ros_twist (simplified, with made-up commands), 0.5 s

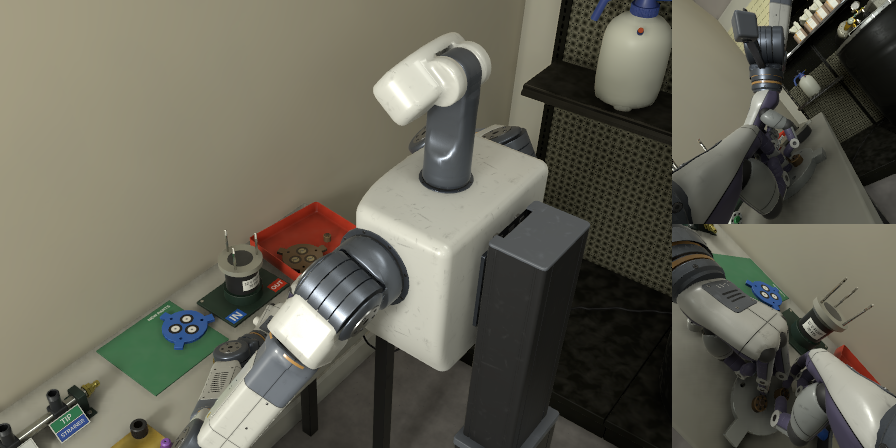R 391 -56 17, 0 0 -100, 98 21 0, 6, tips 18 31 107, 18 60 109, 6 44 63, -10 41 57, -21 40 52. L 377 -21 17, 9 -66 -75, -10 74 -66, 0, tips 21 -44 80, 17 -52 126, 6 -44 74, -10 -40 66, -22 -39 59. Base. Camera -473 859 1227, 52 -60 -61, -76 -65 -1

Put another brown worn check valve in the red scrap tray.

right_twist: {linear: {x: -0.001, y: 0.001, z: 0.014}, angular: {x: 0.00, y: 0.00, z: 0.00}}
right_gripper: {position: 0.000}
right_thumb: {thumb_x: 0.000, thumb_y: -0.008, thumb_z: 0.004}
right_index: {index_x: -0.001, index_y: 0.005, index_z: 0.004}
right_middle: {middle_x: 0.000, middle_y: 0.000, middle_z: 0.000}
right_ring: {ring_x: 0.000, ring_y: 0.004, ring_z: -0.001}
right_little: {little_x: -0.001, little_y: 0.002, little_z: -0.002}
left_twist: {linear: {x: 0.000, y: 0.000, z: 0.000}, angular: {x: 0.00, y: 0.00, z: 0.00}}
left_gripper: {position: 0.000}
left_thumb: {thumb_x: 0.000, thumb_y: 0.000, thumb_z: 0.000}
left_index: {index_x: 0.002, index_y: 0.011, index_z: -0.007}
left_middle: {middle_x: 0.000, middle_y: 0.000, middle_z: 0.000}
left_ring: {ring_x: 0.000, ring_y: 0.000, ring_z: 0.000}
left_little: {little_x: 0.000, little_y: 0.000, little_z: 0.000}
cmd_vel: {linear: {x: 0.000, y: 0.000}, angular: {z: 0.000}}
